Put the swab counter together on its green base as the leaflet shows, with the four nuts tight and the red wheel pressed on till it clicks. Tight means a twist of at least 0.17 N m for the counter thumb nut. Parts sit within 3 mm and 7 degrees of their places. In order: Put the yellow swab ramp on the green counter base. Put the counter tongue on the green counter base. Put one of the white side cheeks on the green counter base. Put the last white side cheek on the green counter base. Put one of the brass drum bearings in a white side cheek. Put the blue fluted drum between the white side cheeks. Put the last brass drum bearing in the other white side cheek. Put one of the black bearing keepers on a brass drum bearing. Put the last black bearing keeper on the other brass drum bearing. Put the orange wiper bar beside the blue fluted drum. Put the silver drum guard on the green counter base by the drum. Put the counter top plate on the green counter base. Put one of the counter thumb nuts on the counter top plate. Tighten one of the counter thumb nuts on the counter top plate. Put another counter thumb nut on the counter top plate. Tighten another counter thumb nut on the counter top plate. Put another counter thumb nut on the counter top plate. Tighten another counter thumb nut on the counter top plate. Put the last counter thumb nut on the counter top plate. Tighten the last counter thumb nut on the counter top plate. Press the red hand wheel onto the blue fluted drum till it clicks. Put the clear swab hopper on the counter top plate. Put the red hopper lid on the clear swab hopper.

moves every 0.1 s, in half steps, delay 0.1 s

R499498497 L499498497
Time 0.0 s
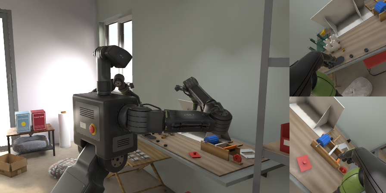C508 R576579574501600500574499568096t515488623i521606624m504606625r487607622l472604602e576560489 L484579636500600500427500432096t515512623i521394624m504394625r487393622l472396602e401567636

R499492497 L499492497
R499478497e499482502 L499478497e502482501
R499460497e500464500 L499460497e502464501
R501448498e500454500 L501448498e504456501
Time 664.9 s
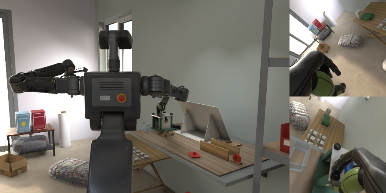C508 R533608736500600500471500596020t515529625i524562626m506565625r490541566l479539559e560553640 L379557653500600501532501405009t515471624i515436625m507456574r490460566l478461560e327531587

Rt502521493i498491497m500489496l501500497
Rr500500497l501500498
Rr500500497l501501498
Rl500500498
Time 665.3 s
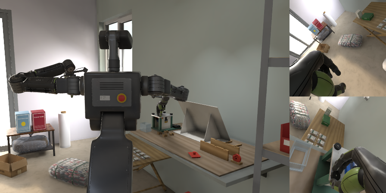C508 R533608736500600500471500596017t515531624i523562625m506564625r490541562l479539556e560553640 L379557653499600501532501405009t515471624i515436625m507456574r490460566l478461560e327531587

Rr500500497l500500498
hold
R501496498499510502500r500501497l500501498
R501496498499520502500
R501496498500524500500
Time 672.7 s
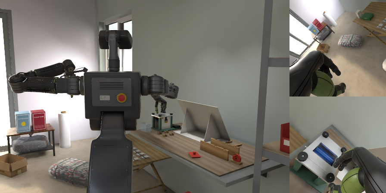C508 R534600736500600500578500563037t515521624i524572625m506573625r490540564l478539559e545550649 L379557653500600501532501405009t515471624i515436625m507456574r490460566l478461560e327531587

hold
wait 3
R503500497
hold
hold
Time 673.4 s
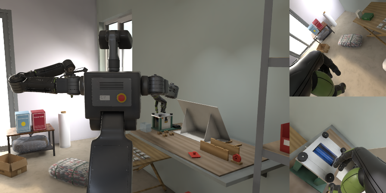C508 R533600736500600500578500563036t515521624i524572625m506573625r490540566l479539560e545549649 L379557653500600501532501405009t515471624i515436625m507456574r490460566l478461560e327531587

hold
B499500497
B496502487
B491504473
B486506459
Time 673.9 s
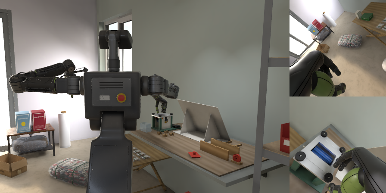C508 R536601735500600500579500562036t515521624i524572625m506573625r490540566l479539560e546549647 L380557654500600500530501405009t515471624i515436625m507456574r490460566l478461560e327531588

B483508448
B480510438
B477512430
B476512426
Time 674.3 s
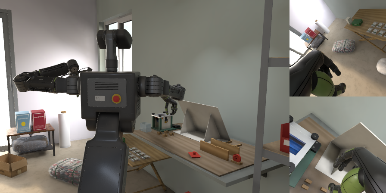C508 R556600714500600500587500549036t515521624i524572625m506573625r490540566l479539560e554549627 L390557657500600501516501401009t515471624i515436625m507456574r490460566l478461560e328531601

B476512425
B477512426
B478512430
B480510437
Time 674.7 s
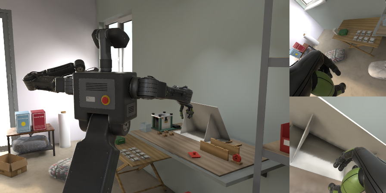C508 R580600680500600500596500529036t515521624i524572625m506573625r490540566l479539560e558549595 L406557661500600501494501400009t515471624i515436625m507456574r490460566l478461560e332531620

B482508447
B486506459
B491505472
B496502486
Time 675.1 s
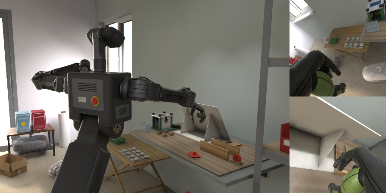C508 R592600652500600501599500513036t515521624i524572625m506573625r490540566l479539560e557550572 L417557661500600501478501403009t515471624i515436625m507456574r490460566l478461560e338531633

hold
hold
hold
hold
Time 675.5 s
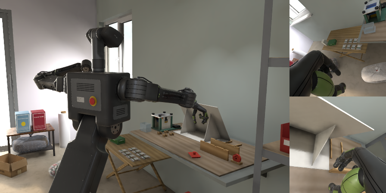C508 R594601648500600500599500511036t515521624i524572625m506573625r490540566l479539560e556550569 L419557662500600501475500403009t515471624i515436625m507456574r490460566l478461560e340531635

hold
hold
hold
hold
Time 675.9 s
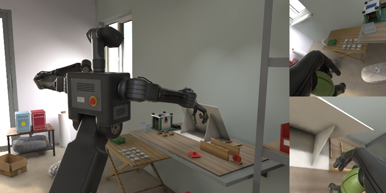C508 R594600647500600501599500511036t515521624i524572625m506573625r490540566l479539560e557549568 L419557661500600501475501403009t515471624i515436625m507456574r490460566l478461560e339531634

Ri500501500
Rt500495501i499507501m500494497
Rt500484502i497518502m499482484
Rt500474500i494526500m499472464
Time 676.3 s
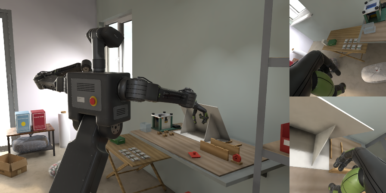C508 R594600648500600500599500511037t515520624i524574626m506571625r490540566l479539560e557549568 L419557661500600501475501403009t515471624i515436625m507456574r490460566l478461560e339531635

Rt500472498i493525497m500479461
Ri494516496m501489470
Rm501497485
Rm501498493
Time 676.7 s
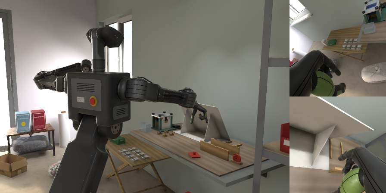C508 R594600648500600500599500511068t515491624i516603624m506544583r490540566l479539560e557549568 L419557661500600501475501403009t515471624i515436625m507456574r490460566l478461560e339531634

Rm500500495
Rm500501497
R503498491500502500500t500512501i500485502
R509502476500508500500t500516501i500482502
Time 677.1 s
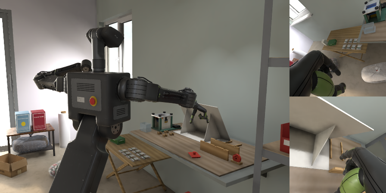C508 R594600648500600500599500511071t515488623i515606623m506543575r490540566l479539560e557549568 L419557661500600501475501403009t515471624i515436625m507456574r490460566l478461560e339531634

R521506454500518500500t500515501i500484501
R532512429500528500500t500512500i500489500
R542516407500536500500t500506500i500495500
R549516394500542500500i500498500
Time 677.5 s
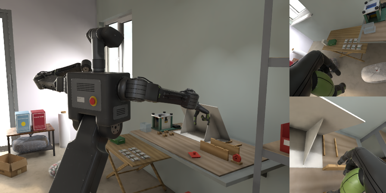C508 R598602639500600500600500498045t515505624i515586625m506543575r490540566l479539560e560551563 L419557661500600501475501403009t515471624i515436625m507456574r490460566l478461560e339531634

R551518389499544502500t501510500i501491500m500500498r500500499l500500499e525506443
R551518389499544502500t500501500i500498500m500500499r500500501l500500499e522502444
R553518389500546500500t501510499i501489499m500500498r500500499
R555518390504548499500t500498500i500504500m500500501r500500501l500500501
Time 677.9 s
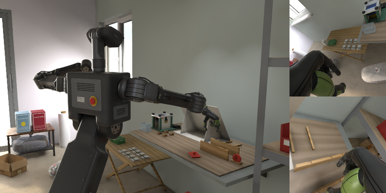C508 R608606616500600501594500467033t515513624i515579625m506543573r490540565l479539559e565553549 L419557661500600501475501403009t515471624i515436625m507456574r490460566l478461560e339531634

R555520388510552502500t500498500l500500501 L499498497
R557518389513552500500
R556518393513550498500
R552516402511546498500e507496456
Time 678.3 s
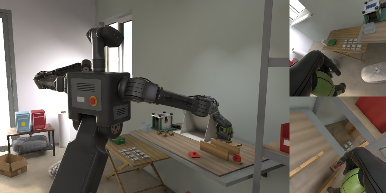C508 R620610592501600507576503435036t515512624i515582625m506543574r490540566l478539560e568555536 L419557661500600501475501403009t515471624i515436625m507456574r490460566l478461560e339531634

R542514418509540499500
R529508442506528500500
R517504464504518499500
R508500484
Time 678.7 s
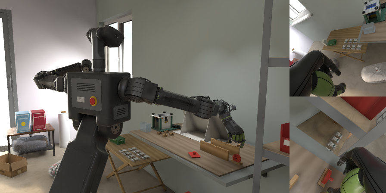C508 R629614575505599513554508416037t515511624i515583625m506543574r490540566l478539560e569554528 L419557661500600501475501403009t515471624i515436625m507456574r490460566l478461560e339531635

hold
hold
hold
hold
hold
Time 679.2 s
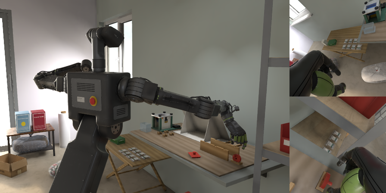C508 R630614573506599514551509415037t515511624i515583625m506543574r490540566l478539560e569554528 L419557661500600501475501403009t515471624i515436625m507456574r490460566l478461560e339531635

R496496501
hold
hold
R500516500
R501536503
